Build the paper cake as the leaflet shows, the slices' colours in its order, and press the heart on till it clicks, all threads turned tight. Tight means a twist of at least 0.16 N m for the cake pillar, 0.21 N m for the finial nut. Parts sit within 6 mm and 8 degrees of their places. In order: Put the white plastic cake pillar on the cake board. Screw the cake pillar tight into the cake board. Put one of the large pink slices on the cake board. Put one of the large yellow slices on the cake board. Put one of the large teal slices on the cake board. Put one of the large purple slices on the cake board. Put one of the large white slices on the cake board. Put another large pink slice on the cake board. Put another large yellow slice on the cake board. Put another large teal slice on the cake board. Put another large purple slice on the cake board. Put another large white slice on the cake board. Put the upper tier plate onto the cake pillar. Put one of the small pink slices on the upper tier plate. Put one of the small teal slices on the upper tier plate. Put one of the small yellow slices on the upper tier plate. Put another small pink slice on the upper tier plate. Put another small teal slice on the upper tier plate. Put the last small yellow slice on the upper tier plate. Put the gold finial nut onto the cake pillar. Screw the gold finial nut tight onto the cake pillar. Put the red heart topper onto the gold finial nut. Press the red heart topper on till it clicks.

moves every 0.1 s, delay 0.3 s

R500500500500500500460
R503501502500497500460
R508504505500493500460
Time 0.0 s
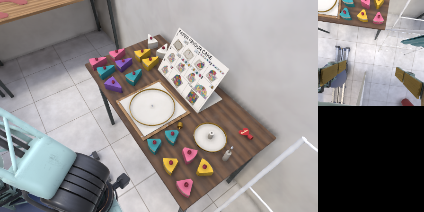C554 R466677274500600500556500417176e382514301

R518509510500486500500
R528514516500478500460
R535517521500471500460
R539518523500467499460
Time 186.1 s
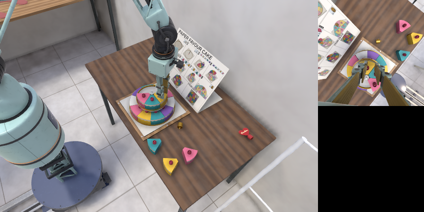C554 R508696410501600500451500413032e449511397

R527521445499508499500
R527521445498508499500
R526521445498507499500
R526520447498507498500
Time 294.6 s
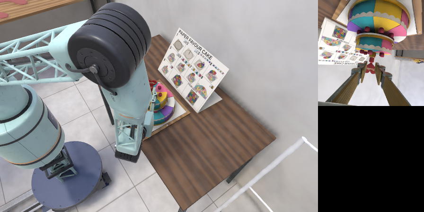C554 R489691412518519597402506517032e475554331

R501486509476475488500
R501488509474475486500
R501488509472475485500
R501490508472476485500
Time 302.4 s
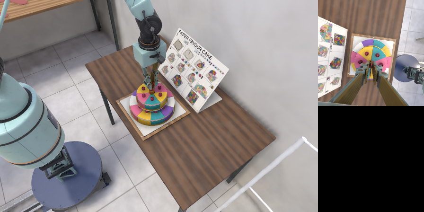C554 R492693425500600500417500445013e438504410

R500500500
R500498500500500500517
hold
hold
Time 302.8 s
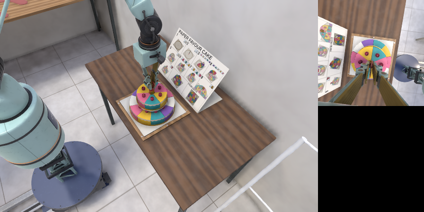C554 R492693425500600500417500445013e438504410

hold
hold
hold
hold
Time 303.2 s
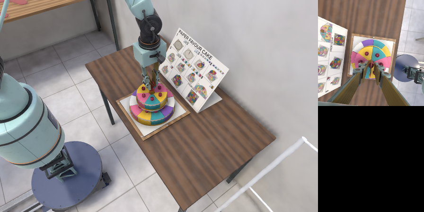C554 R492693425500600500417500445029e438504410

R500503500
R500506500
R500508500
R500507500
R500504500
hold
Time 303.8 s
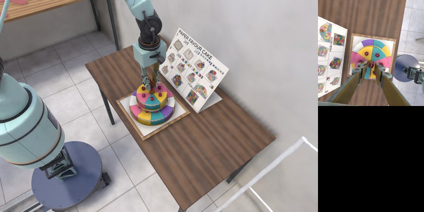C554 R492694425500600500417500445030e439505410

hold
R500500500500500500491
hold
hold
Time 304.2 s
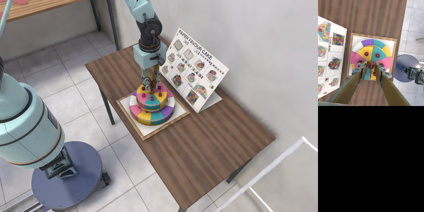C554 R492696425500600500417500445030e440506410

hold
hold
R500500500500500500497
hold
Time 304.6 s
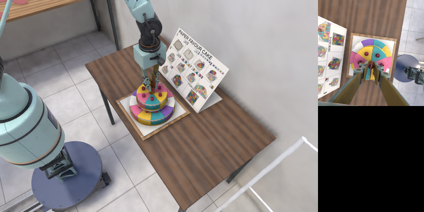C554 R492696425500600500417500445021e440506410

hold
R500500500500500500496
R500499500500500500508
hold
hold
R500498500
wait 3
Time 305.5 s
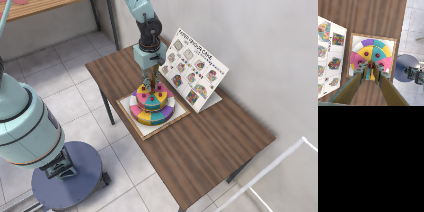C554 R492696425500600500417500445022e440506410

hold
R500498500501500500514
hold
R500498500500500500500
hold
R500498500
R500491500
R500479500
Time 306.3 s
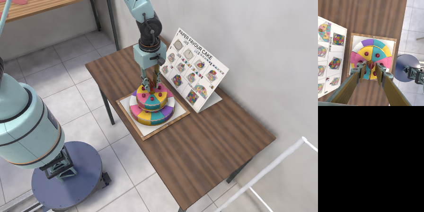C554 R492695425500600500417500444036e440506410

R500466500
R499458500
R500456500
R500459500
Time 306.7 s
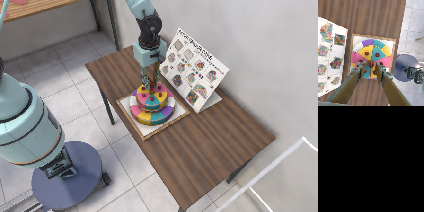C554 R492689425500600500417500444036e433501408

R500465500
R500475500
R501484500
R501492500
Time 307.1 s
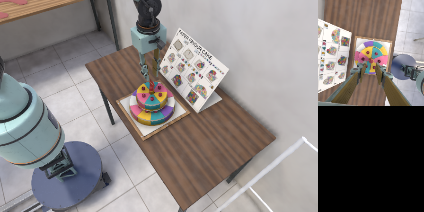C554 R491671425501600500417501445036e421492405

R500497500
hold
hold
hold
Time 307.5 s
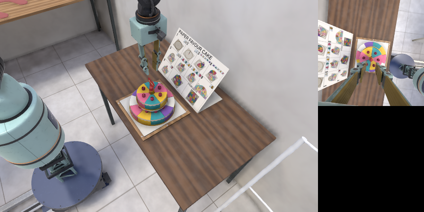C554 R491665425500600500417500445036e418490404

hold
hold
hold
hold
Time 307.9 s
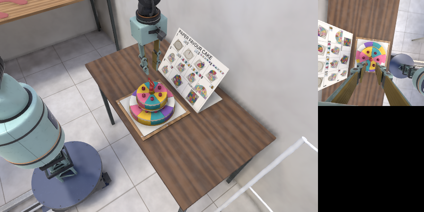C554 R491665425500600500417500445036e418490404

hold
hold
hold
hold
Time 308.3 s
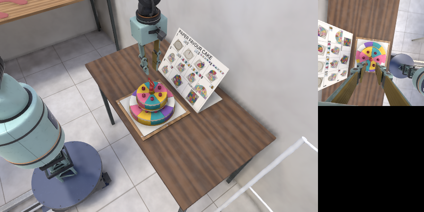C554 R491665425500600500417500445036e418490404

done
